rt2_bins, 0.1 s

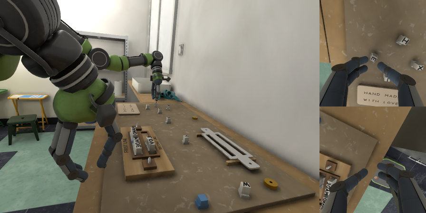R 404 -289 899, 0 0 -100, -86 -51 -1, 21, tips 0 -20 145, 12 18 147, -12 19 147. L 686 373 872, 0 5 -100, 2 -100 -5, 20, tips 0 19 145, 12 -18 147, -12 -18 147. Base. Camera 446 -552 1080, 27 93 -27, 96 -26 7

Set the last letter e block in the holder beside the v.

0 128 128 128 128 128 128 212 128 128 128 128 128 128 128 128 128 128 128 128 128 128 128 214 128 128 128 128 128 128 128 128 128 128 128 128
